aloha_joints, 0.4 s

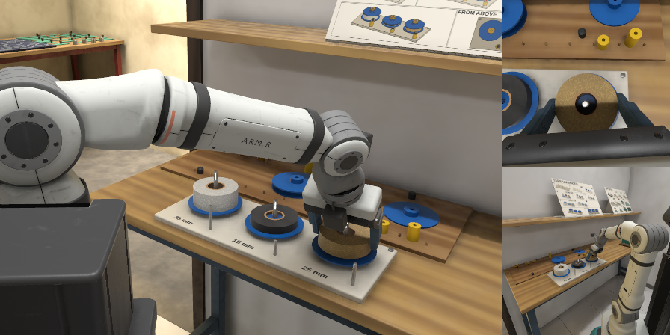R joints 69 -13 119 22 52 -47, 264 -353 42, 42 -27 -87, -54 -84 0, 89. Torso joints 121. Base. Camera -397 -123 438, 92 -9 -38, -9 -100 3
[1.209, -0.227, 2.075, 0.388, 0.900, -0.818, 0.81, 0.121, 0.000, 0.000, 0.000]

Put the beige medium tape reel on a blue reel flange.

[1.209, -0.224, 2.086, 0.392, 0.888, -0.824, 0.94, 0.121, 0.000, 0.000, 0.000]
